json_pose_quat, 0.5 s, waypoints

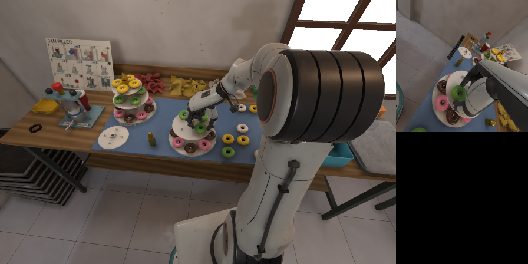R 525 4 143, -1 0 -100, 39 92 0, 31, tips 21 30 177, 21 103 178, 9 62 103, -14 58 92, -30 56 83. Base. Camera 16 138 726, 63 -15 -76, -23 -97 0
{"arm": {"position": [0.525, 0.004, 0.143], "rotation": [0.004, -0.196, -0.981, -0.002], "gripper": 0.031, "thumb": [0.021, 0.030, 0.177], "index": [0.021, 0.103, 0.178], "middle": [0.009, 0.062, 0.103], "ring": [-0.014, 0.058, 0.092], "little": [-0.030, 0.056, 0.083]}, "base": [0.000, 0.000, 0.000]}

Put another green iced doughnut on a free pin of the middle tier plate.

{"arm": {"position": [0.524, 0.004, 0.135], "rotation": [0.003, -0.196, -0.981, -0.002], "gripper": 0.029, "thumb": [0.021, 0.032, 0.177], "index": [0.021, 0.101, 0.178], "ring": [-0.014, 0.058, 0.091]}}
